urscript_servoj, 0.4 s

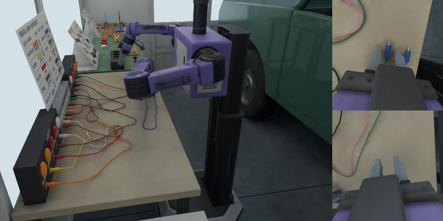R joints 102 111 85 136 -73 -89 53, 399 -412 119, 42 0 -91, -1 -100 0, 30. L joints 84 13 81 118 -92 -65 37, 292 -150 24, 0 -50 -87, -100 0 0, 30. Torso joints 716. Base. Camera 433 1210 626, -17 -87 -46, -98 19 0
servoj([1.7817, 1.9295, 1.4827, 2.3702, -1.2763, -1.5534, 0.9242]) # right
rq_move(175) # right
servoj([1.4620, 0.2198, 1.4174, 2.0533, -1.6017, -1.1348, 0.6432]) # left
rq_move(173) # left
set_torso([0.716])
set_base([0.000, 0.000, 0.0000])

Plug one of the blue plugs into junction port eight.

servoj([1.4526, 0.2202, 1.4063, 2.0520, -1.6210, -1.1260, 0.6435]) # left
set_base([0.000, 0.000, -0.0004])
